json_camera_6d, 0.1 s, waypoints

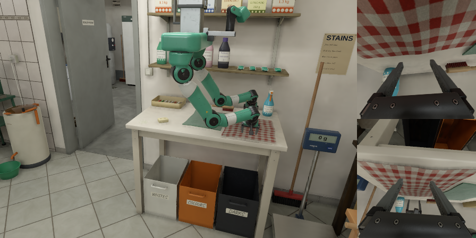R 455 83 1494, 18 48 86, -95 -14 27, 74. L 563 -46 1827, 19 49 85, -95 -14 29, 74. Base. Camera 666, 2 -93 -37
{"right": {"position": [0.455, 0.083, 1.494], "rotation": [-0.248, 0.866, -0.435, -0.952, -0.135, 0.275], "gripper": 0.074}, "left": {"position": [0.563, -0.046, 1.827], "rotation": [-0.263, 0.858, -0.441, -0.947, -0.141, 0.289], "gripper": 0.074}, "base": [0.000, 0.000, 0.000]}

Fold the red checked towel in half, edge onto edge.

{"right": {"position": [0.460, 0.117, 1.508], "rotation": [-0.248, 0.869, -0.428, -0.950, -0.131, 0.285], "gripper": 0.074}, "left": {"position": [0.567, -0.012, 1.842], "rotation": [-0.262, 0.858, -0.441, -0.945, -0.137, 0.295], "gripper": 0.074}, "base": [0.000, 0.000, 0.000]}
